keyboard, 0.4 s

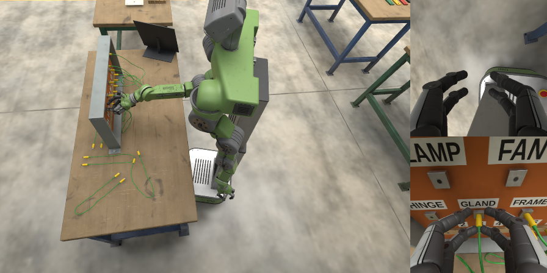R -464 1084 784, -88 45 -13, -14 0 99, 22, tips 18 -19 146, 18 19 147, -18 10 143, -18 -9 142. L 277 1542 405, 26 96 -15, -96 27 11, 40, tips 18 28 147, 18 -28 147, -18 -28 147, -18 28 147. Base. Camera 2112, 7 87 49, 100 -8 0

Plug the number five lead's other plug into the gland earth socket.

R> d7 f1 w1 L> a1
